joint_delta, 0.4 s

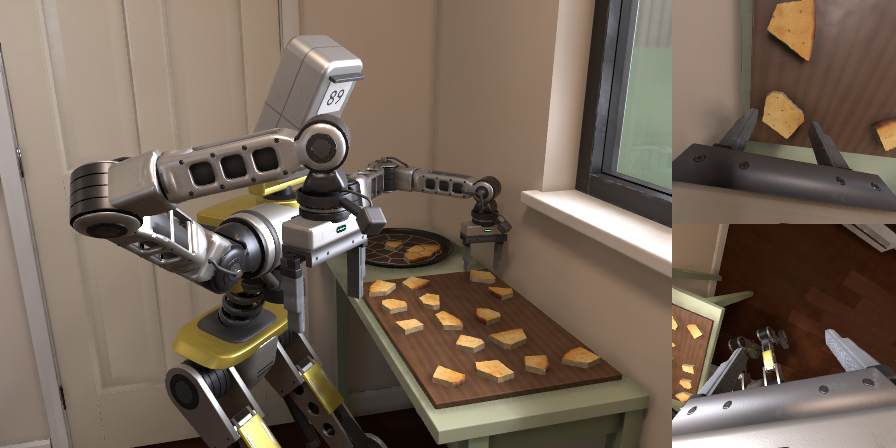R joints -12 125 35 98 -52 103 -146, 358 -345 317, 0 0 -100, -13 -99 0, 110. L joints 99 102 -101 104 -92 89 -48, 298 525 52, 0 0 -100, -77 -63 0, 71. Torso joints 274. Base. Camera 729 -940 650, -49 82 -31, 86 51 -2

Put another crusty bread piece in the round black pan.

L484500483498495467499500 B500500500
